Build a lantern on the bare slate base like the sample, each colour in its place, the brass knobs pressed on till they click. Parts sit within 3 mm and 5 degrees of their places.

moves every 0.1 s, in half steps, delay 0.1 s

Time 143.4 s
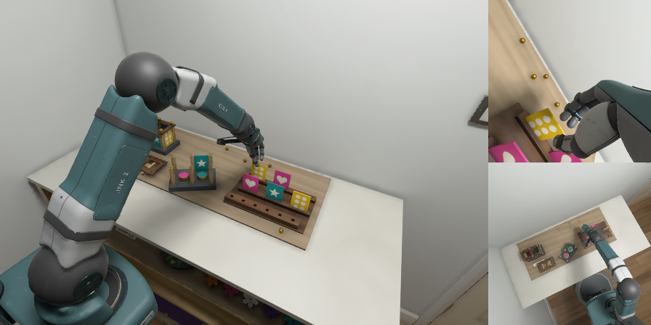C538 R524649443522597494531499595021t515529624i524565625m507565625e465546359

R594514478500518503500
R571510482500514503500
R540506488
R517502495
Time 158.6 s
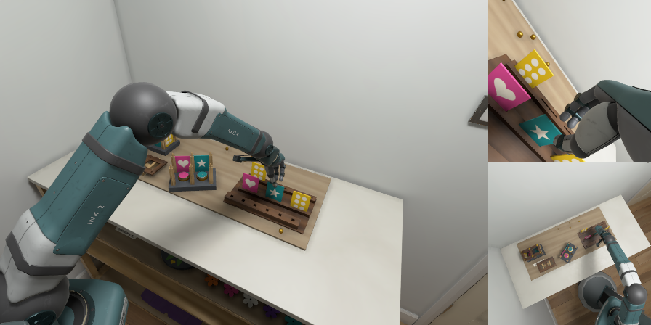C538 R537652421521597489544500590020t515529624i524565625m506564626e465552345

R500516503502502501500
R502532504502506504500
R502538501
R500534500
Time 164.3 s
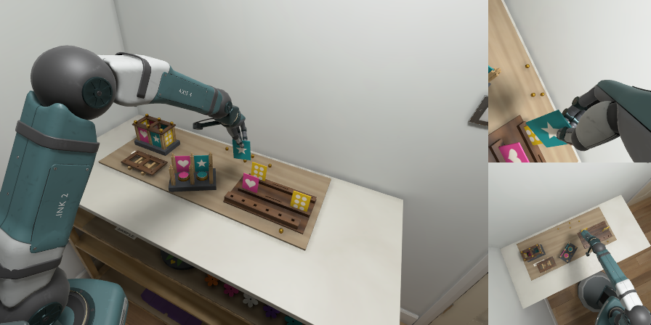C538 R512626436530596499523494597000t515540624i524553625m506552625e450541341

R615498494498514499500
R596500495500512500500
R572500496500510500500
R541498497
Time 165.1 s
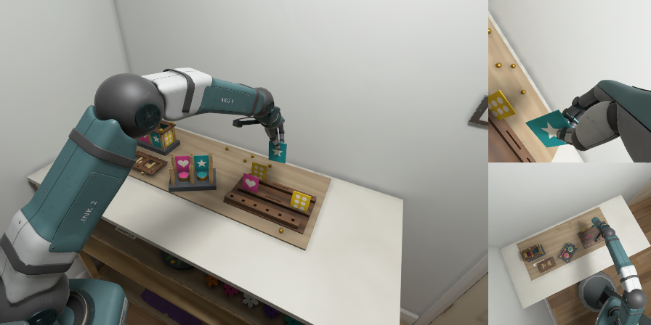C538 R536625435529596494534496594000t515540624i524553625m506552625e460549345

B500500509
B500500525
R497500500 B500500543
R496500502 B500500557
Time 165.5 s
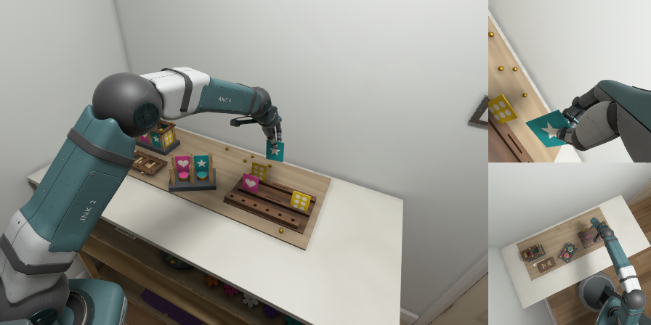C538 R532625438529596495532496595000t515540624i524553625m506552625e459549346

B500500566
R499500502 B500500571
Rt500509497i500498499 B500500569
B500500562
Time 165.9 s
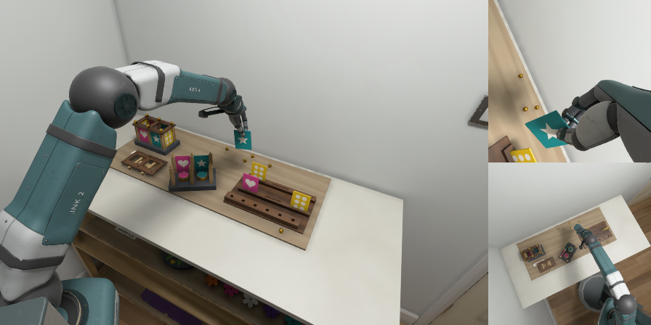C538 R502625455529596500514495599000t515540624i524553625m506552625e447549351

B500500551
R501500498 B500500537
R501500498 B500500519
R503500500 B494500509
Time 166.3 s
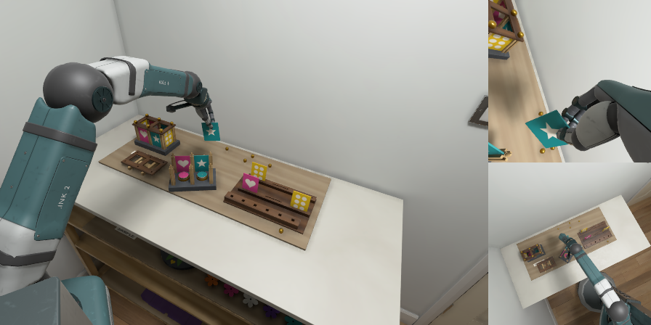C538 R475625465529596505498496600000t515540624i524554625m506552625e436549354

R503500500 B482500513
R502498497 B467499526
R499494494 B454498539
R497496498 B444498546
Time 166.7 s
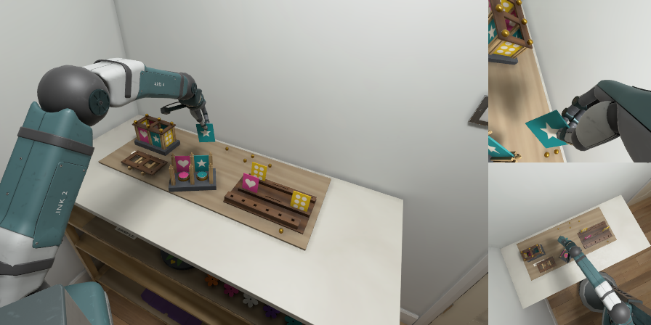C538 R471626462529596506494496600000t515540624i524554625m506552625e437549349

B440497549
R501500498 B441497548
B447498543
B458499533
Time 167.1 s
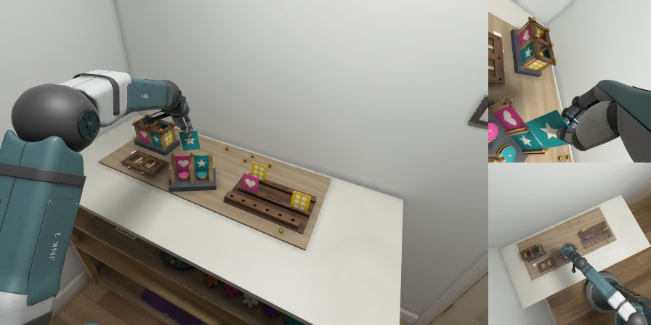C538 R457625444527596511479495598000t515540624i524554625m506552625e442549326

B472499523
R499502504
R500502503
hold
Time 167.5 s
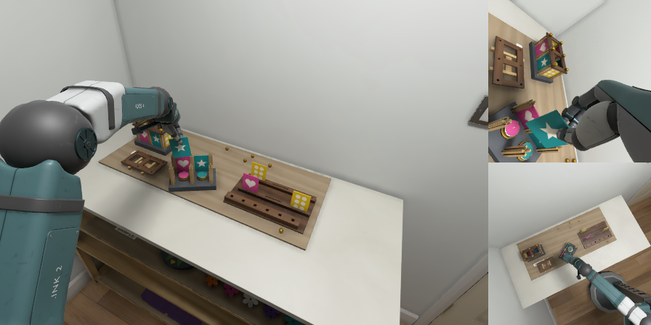C538 R454625437527596512473495596000t515540624i524554625m506552625e444549320

hold
R501498498
hold
hold
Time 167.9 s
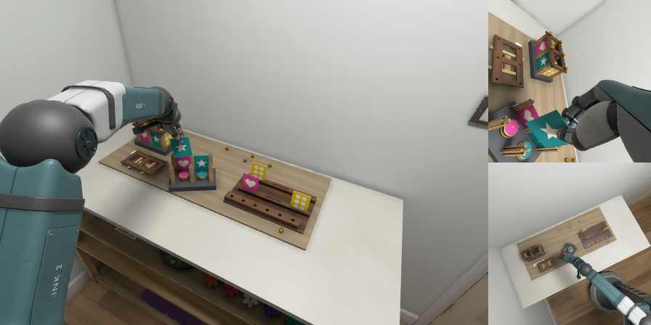C538 R454625437527596512474495596000t515540624i524554625m506552625e444549320

hold
hold
R528500500500506500500
R557502499500510500500
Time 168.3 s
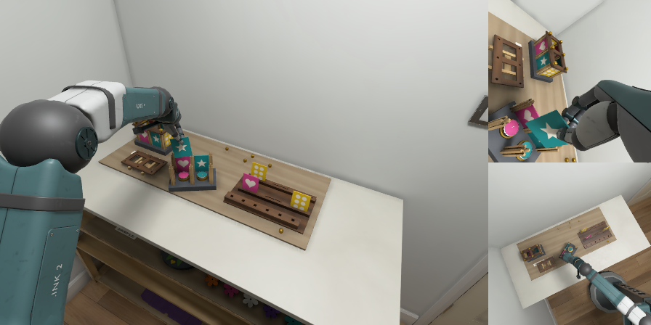C538 R456625438527596511475495597000t515540624i524554625m506552625e445549321

R574510497500514503500
R571518497500514503500
R547528499500508500500
R521530499
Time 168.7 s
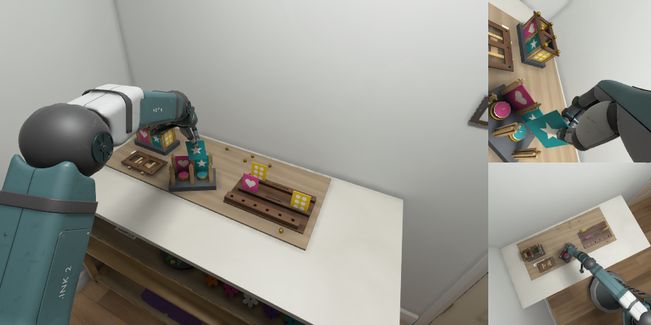C538 R468628437527596509483495598000t515540624i524554625m506552625e449550321

R506520499
hold
hold
hold
R498500503496498499500
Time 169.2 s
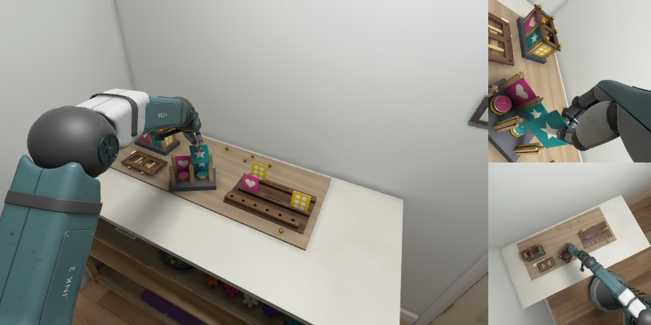C538 R470631437527596509483495598000t515540624i524554625m506552625e450552322

R496500505493496499500
R496502505493498499500
hold
R498506499500500500500
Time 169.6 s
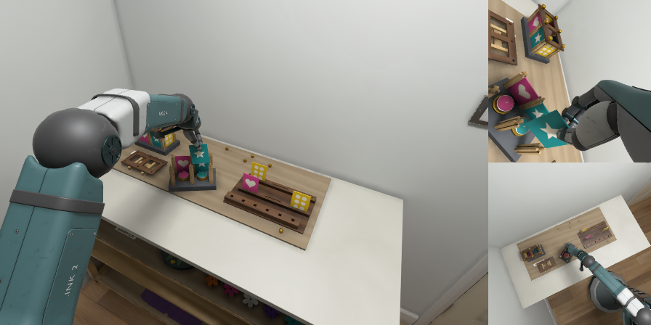C538 R469632438527596506482500598000t515540624i524554625m506552625e450554324

R500512500
R500516500
R500516500
R500512500
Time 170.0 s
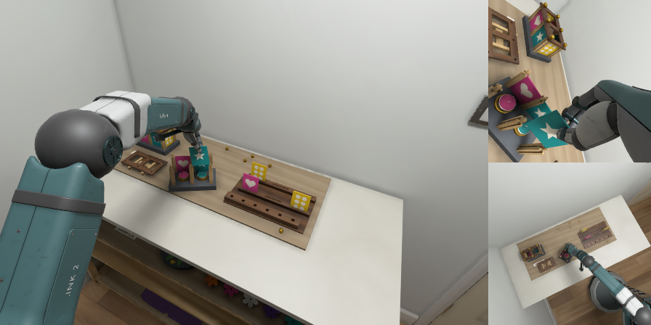C538 R469635438527596506481499598000t515540624i524554625m506552625e450554325

R500510500
R497506500
R496502499
R496504499
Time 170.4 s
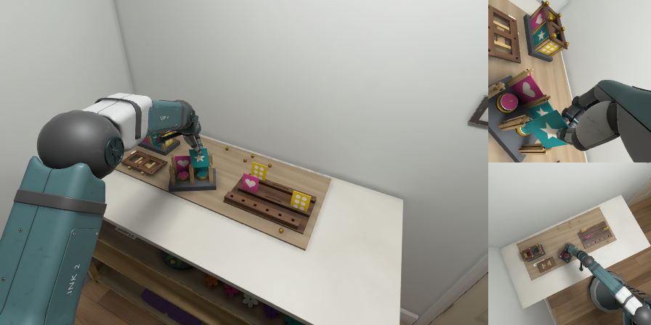C538 R469636438527596506481499598000t515540624i524554625m506552625e450555325

R497508500
R500512500
R502510501
R500506500
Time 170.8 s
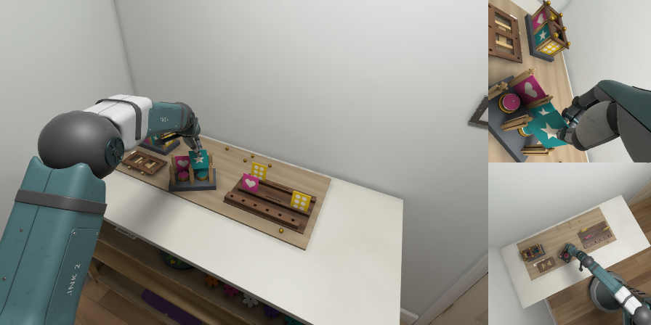C538 R468638438527596506481499598000t515540624i524554625m506552625e450555326

R500502500
hold
hold
R504512498500504503500
R508524499502508504500
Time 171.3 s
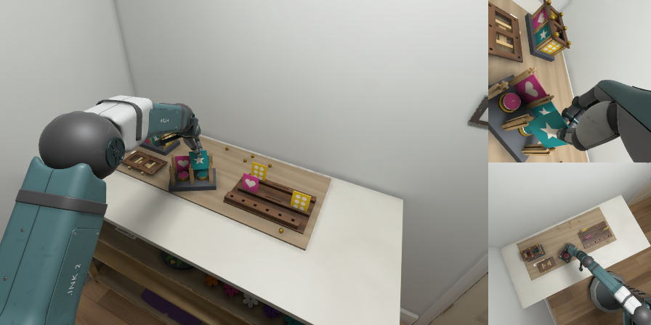C538 R469638438527596506481499598000t515540624i524554625m506552625e450555326

R510532497502510507500
R510534497502508507500
R507540498502506504500
R504550498
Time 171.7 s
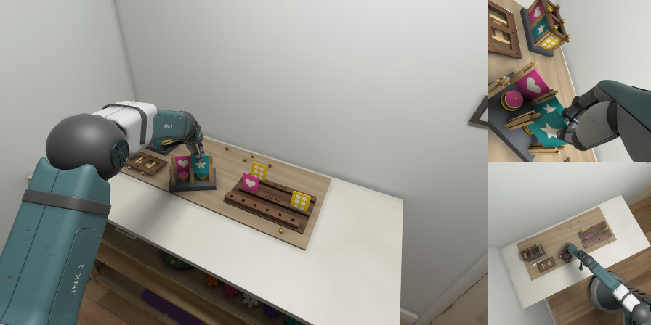C538 R470644437524597506487497599000t515540624i524554625m506552625e451557327

R501556498
R500550500
R500532500
hold
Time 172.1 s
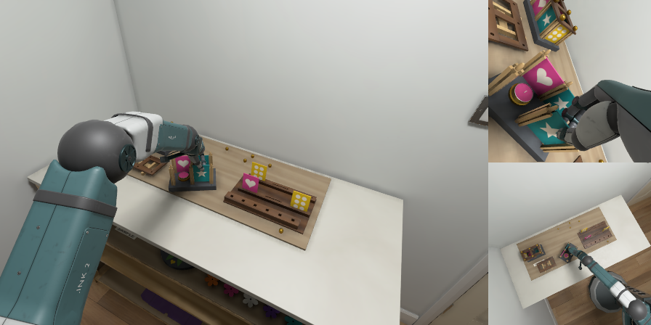C538 R470655437523597506489497599000t515540624i524554625m506553625e452561330

hold
Rt501507498i499498500m500496499
Rt500502500i500499500m500499500
Rt500499500i500501500m500501500
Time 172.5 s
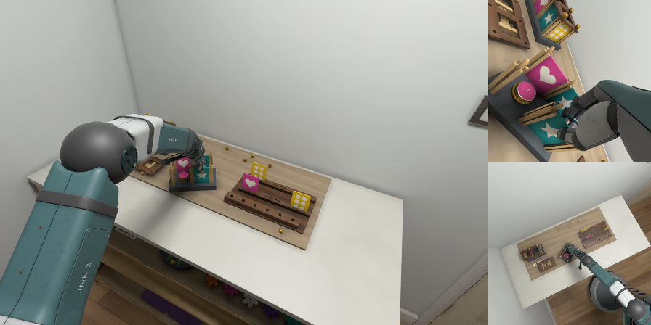C538 R470656437523597506489496599000t515540624i524554625m507553625e452562330

Rt500497500i500503500m500503500
Rt500495500i500505500m500505500
Rt500492500i500508500m500509500
hold
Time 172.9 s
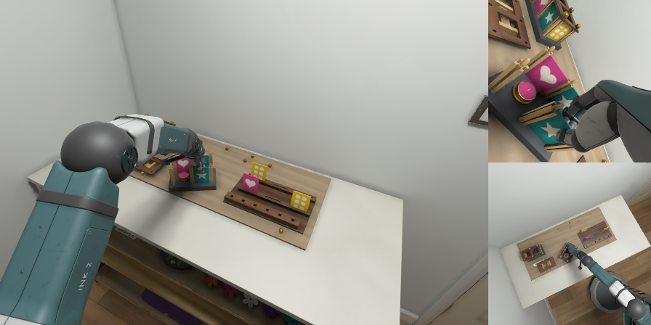C538 R471656437523597506489497599007t514535624i524558625m507557625e452562330

hold
hold
R500500500t501500500
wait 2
R500480500
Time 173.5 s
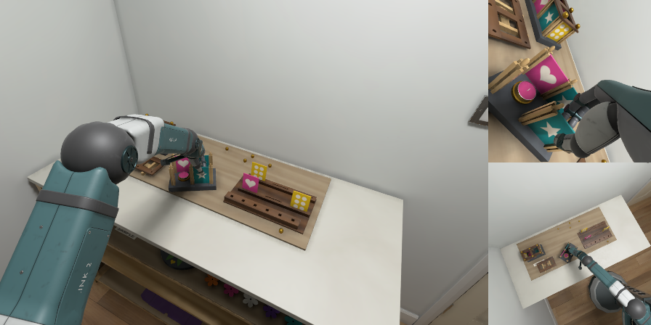C538 R471656437523597506489497599018t515530624i524563625m507563625e452562330

R503460500t500498500i500502500m500501500
R508446499500502500500
R518446496500508503500
R543458494499516507500
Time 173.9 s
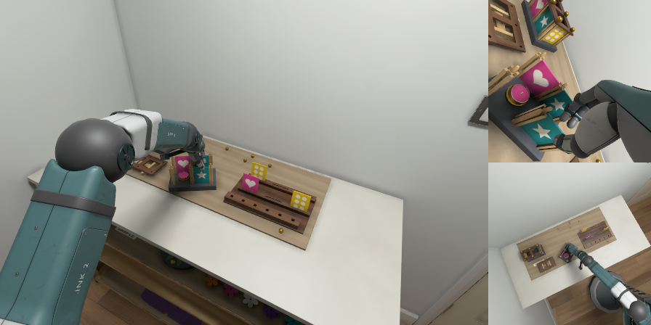C538 R471649437523597506489496599020t515529624i524564625m507564625e452559328

R569472491498526512500
R587492490499530514500
R593510489499532514500
R597522487500534516500
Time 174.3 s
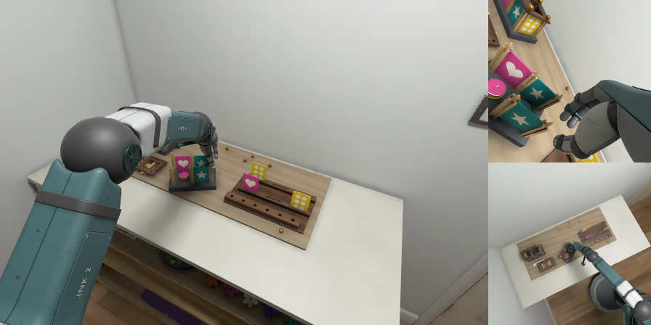C538 R486644435515599502508497600021t515529624i524565625m507564625e458559327

R598526486500534516500
R596528485502534514500
R592528486502532514500
R580522489501528511500
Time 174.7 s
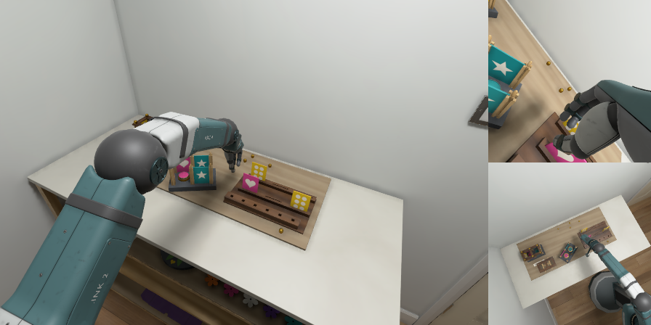C538 R502649433505600500530499595021t515529624i524565625m507564625e465564328

R561518490501520508500
R535510495502512504500
R514502496
hold
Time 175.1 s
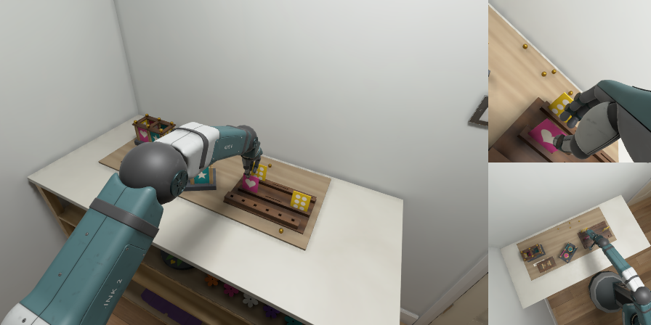C538 R515652431498600500544501590021t515529624i524565625m507564625e471569329

hold
R500512503498494496500
R501526506498492493500
R501536506498494496500
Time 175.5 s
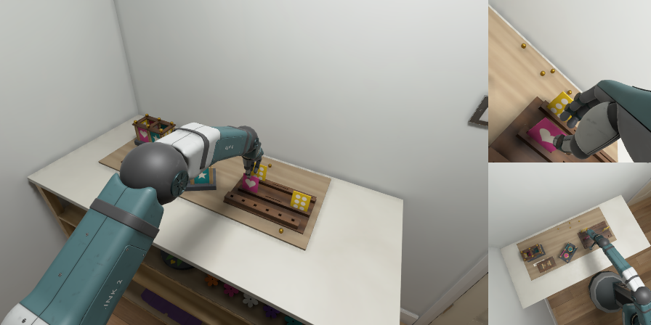C538 R515654431500600500542500591021t515529624i524565625m507564625e471570329

R500536503
R497524500
hold
R500500500
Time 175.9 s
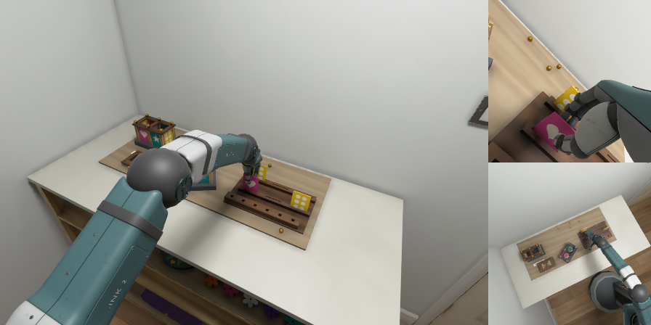C538 R515660432501600499541500591021t515529624i524565625m507564625e472573331

Rt500505500i500496500m500495500
hold
Rm500495500
Rt500504500i500496500m500495500
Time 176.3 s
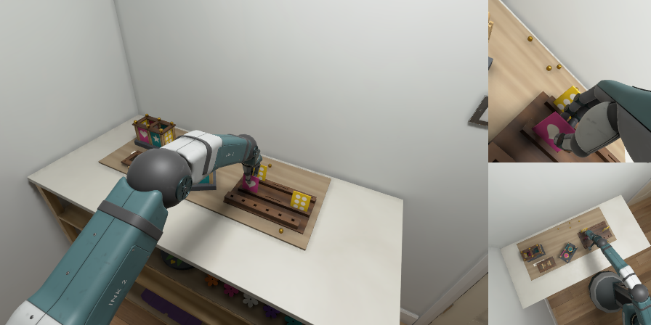C538 R515660432501600499541500591013t515533624i524562625m507560625e472573331

Rm500495500
Rt500504500i500496500m500495500
Rt500504500i500496500m500495500
Rt500504500i500496500m500496500
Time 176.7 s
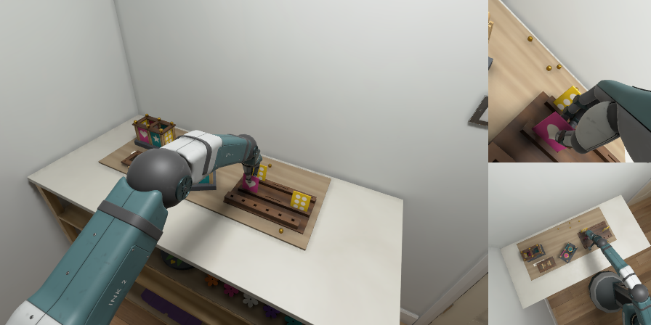C538 R515660432501600499541500591004t515537624i524557625m507554625e472573331

Rt500504500i500496500
Rt500499500i500496500m499500499
Rt500502499i499500500m499497499
Rt500506498i499499499m499496498
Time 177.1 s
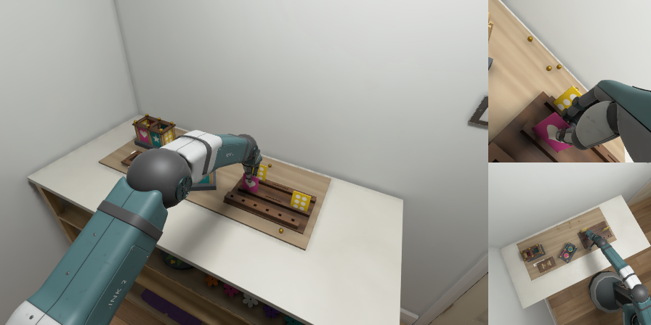C538 R515660432501600499541500591001t515538625i524554625m507553626e472573331

Rt501511497i499498499m500494498
Rt501511496i499496498
Rm500494497
Rt501510497
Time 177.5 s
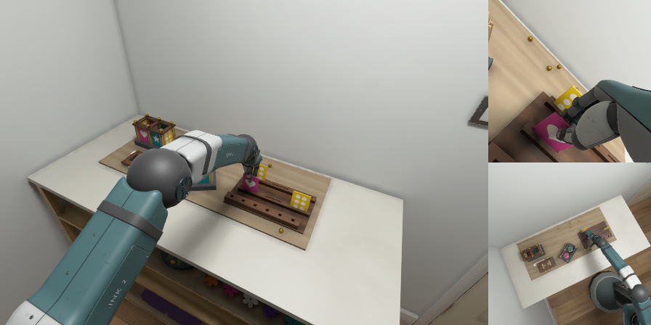C538 R515660432501600499541500591000t515539624i523553625m507552626e472573331

Rm499494497
hold
hold
R500480500
R497460500
